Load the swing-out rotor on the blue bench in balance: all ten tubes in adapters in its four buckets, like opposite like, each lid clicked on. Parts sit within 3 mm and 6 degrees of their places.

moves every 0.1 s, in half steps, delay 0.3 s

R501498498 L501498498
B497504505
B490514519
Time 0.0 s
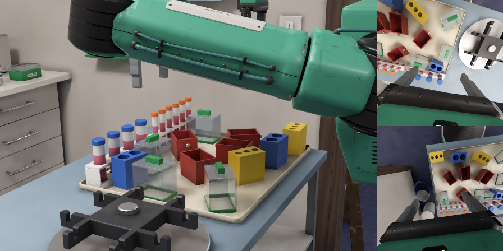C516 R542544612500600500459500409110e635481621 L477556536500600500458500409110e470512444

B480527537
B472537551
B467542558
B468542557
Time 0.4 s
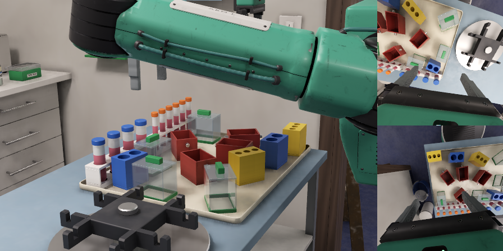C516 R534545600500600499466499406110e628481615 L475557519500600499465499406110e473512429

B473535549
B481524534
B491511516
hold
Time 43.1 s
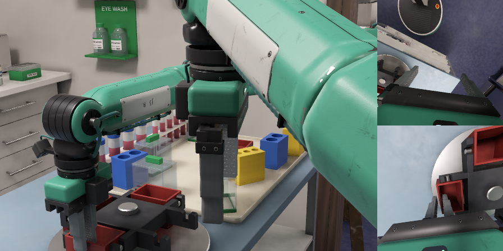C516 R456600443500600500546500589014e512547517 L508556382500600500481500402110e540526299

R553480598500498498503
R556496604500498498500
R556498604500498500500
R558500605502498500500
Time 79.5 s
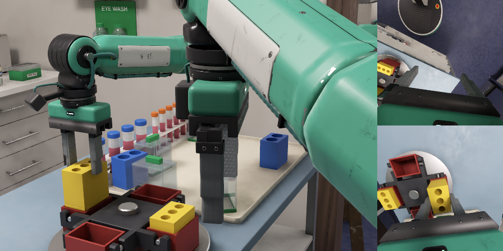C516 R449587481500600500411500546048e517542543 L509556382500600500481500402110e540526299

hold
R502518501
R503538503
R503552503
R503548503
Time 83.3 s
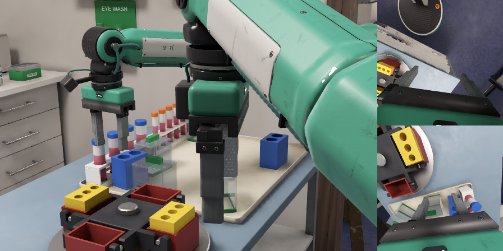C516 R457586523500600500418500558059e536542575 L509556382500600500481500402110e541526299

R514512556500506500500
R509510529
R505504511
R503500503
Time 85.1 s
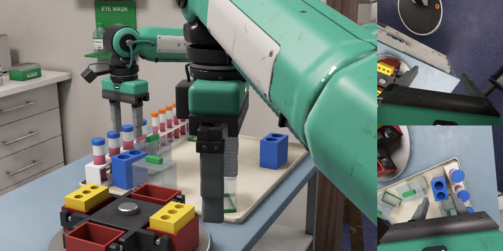C516 R461588545500600500423500563059e545543584 L509556382500600500481500402110e540526299

R502542500500498500500
R504536501
R502528500
R502526500
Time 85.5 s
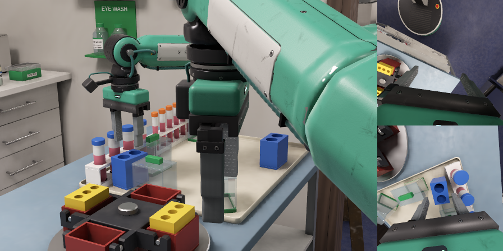C516 R461596545500600500423500563059e546547584 L509556382500600500481500402110e540526299

R502524500
R502514501
R502504501
hold
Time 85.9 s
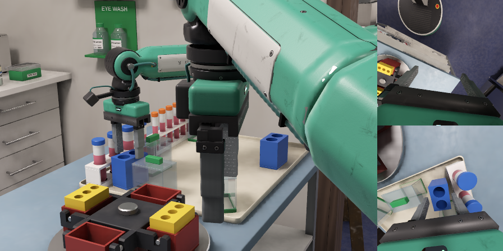C516 R461602545500600500422500563059e546549584 L509556382500600500481500402110e540526299

R502498500500500500460
R502498500500500500460
R502498500500500500460
R502498500500500500490
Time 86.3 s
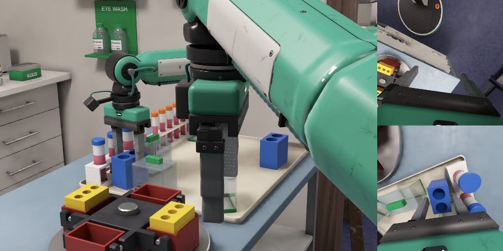C516 R461604545500600500422500563059e546550584 L509556382500600500481500402110e540526299

R502498501500500500490
R502498501500500502490
hold
hold
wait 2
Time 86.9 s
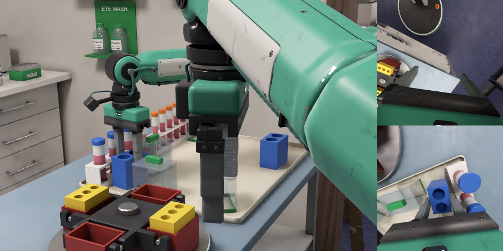C516 R461604545500600500422500563048e546550584 L509556382500600500481500402110e540526299

hold
R502468500500500500500
R502434500
R501404496500502500500
R503394487500504500500
R502396467500514500500
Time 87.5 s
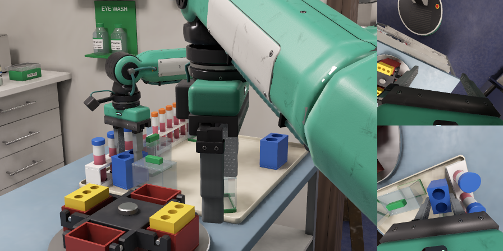C516 R461600545500600500422500563048e546547584 L508556382500600500481500402110e540526299

R501408444500522500500
R500432422502530500500
R499454412502536500500
R500472405500538500500
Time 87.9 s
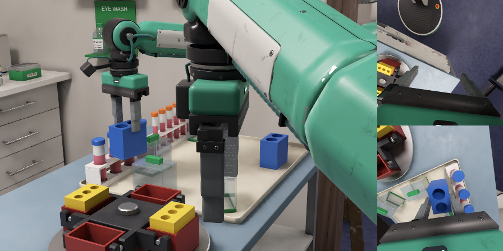C516 R462580540500600500427500568048e542539582 L509556382500600500481500402110e540526299

R500484407500536500500
R500494407500536502500
R500500407500538502500
R500502407500538500500
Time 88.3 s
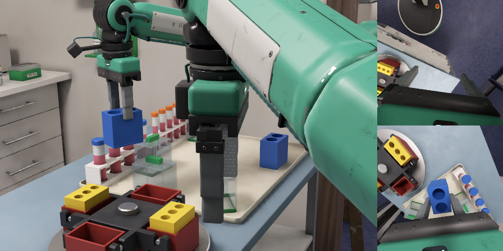C516 R461571522500600500446500584048e534536573 L508556382500600500481500402110e540526299

R501504409498538500500
R501504409498538500500
R501504409500536502500
R500504407500536502500
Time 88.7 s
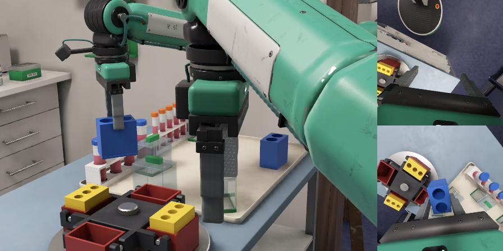C516 R460571502500600501471500596048e526536562 L509556382500600500481500402110e540526299

R500504407500538500500
R501504409500538500500
R501504409500538500500
R501502409500538502500
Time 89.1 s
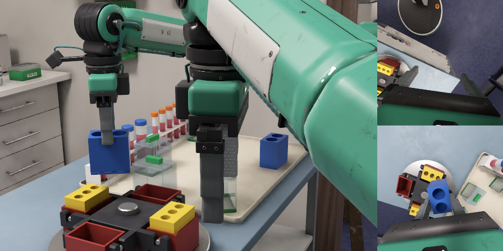C516 R460573480500600500501500600048e520537549 L509556382500600500481500402110e540526299

R501504409500536502500
R503514411500536500500
R502528415500534500500
R502538440499526502500
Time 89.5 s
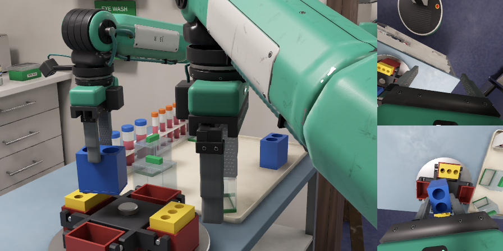C516 R459574463500600501525499597048e514537534 L508556382500600500481500402110e540526299

R503542468499514502500
R502530491498506500500
R502512500500502500500
hold
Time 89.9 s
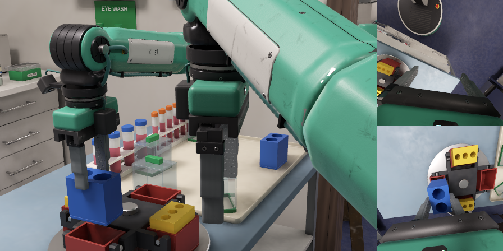C516 R459581448500600500545500589048e512540523 L508556381500600500481500402110e540526299

R504498499
hold
hold
hold
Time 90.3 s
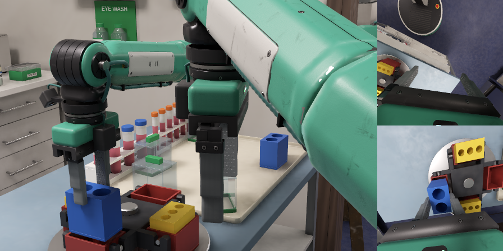C516 R459584447500600500547500588048e512541523 L509556382500600500481500402110e540526299

hold
R503496503
R503496505
hold
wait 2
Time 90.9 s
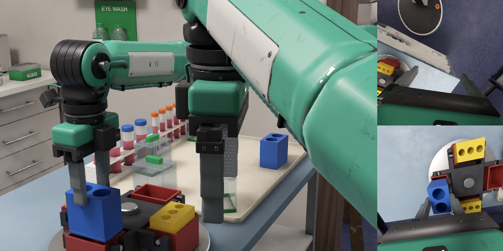C516 R459584447500600500547500588048e512541523 L509556382500600500481500402110e540526299

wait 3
R501502506
R498506509498500500500
R498512509
R499514506499500502500
